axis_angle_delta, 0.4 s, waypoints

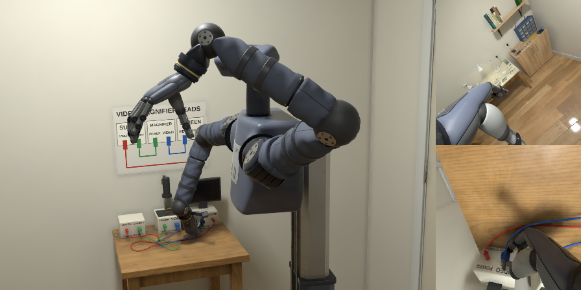R 177 -689 48, -49 -86 -12, 12 6 -99, 1, tips 15 34 124, 16 56 126, 7 45 63, -10 43 56, -22 42 51. L 337 402 659, 0 0 -100, -100 0 0, 96, tips 15 12 123, 21 -106 124, 4 -106 125, -13 -107 122, -28 -104 102. Base. Camera 348 1544 880, -11 -97 -21, -99 12 -3

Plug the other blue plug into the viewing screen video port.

right position: 0.0 -0.4 -0.4; rotation: 0.21 -0.98 -0.04 0.2; gripper: 0.0; thumb: 0.1 1.2 -0.4; index: 0.2 -1.3 -0.5; middle: 0.0 -0.1 0.1; ring: 0.0 -0.1 0.0; little: 0.1 0.0 0.0
left position: 0.0 0.0 0.0
base: 0.0 0.0 0.0
